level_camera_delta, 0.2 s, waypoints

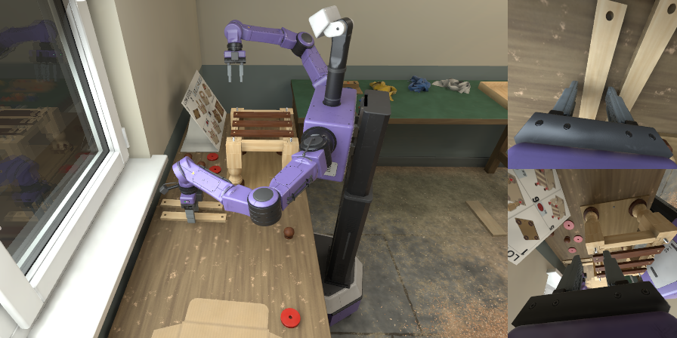R -83 555 1428, 1 90 -43, 100 0 3, 40. L -232 875 894, 0 100 0, 5 0 100, 52. Base. Camera 897, 0 60 80, 100 0 0

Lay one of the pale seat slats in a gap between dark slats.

R500500500 L500504500500500500500 B500500500
